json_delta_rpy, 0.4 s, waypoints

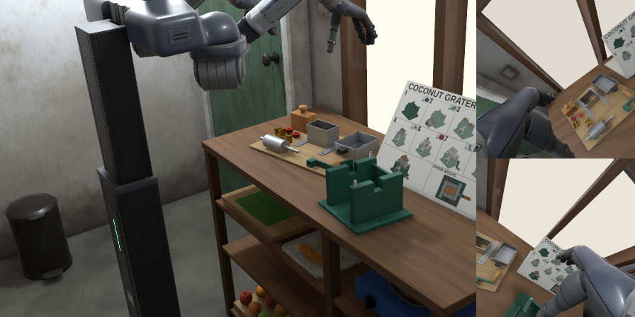R 524 -108 442, 0 0 -100, 100 0 0, 96, tips 15 -12 123, 21 106 124, 4 106 125, -13 107 122, -28 104 102. L 464 274 418, 0 0 -100, -100 0 0, 96, tips 15 12 123, 21 -106 124, 4 -106 125, -13 -107 122, -28 -104 102. Base. Camera -477 -1388 870, 40 82 -42, 87 -48 -10

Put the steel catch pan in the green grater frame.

{"right": {"position": {"x": -3.0, "y": -2.0, "z": 1.2}, "rotation": {"roll": 0.1, "pitch": -0.2, "yaw": 0.0}}, "left": {"position": {"x": -3.0, "y": -2.0, "z": 1.7}, "rotation": {"roll": 0.1, "pitch": -0.2, "yaw": 0.0}}, "base": {"forward": 7.0, "left": 5.0, "turn_left": -0.5}}
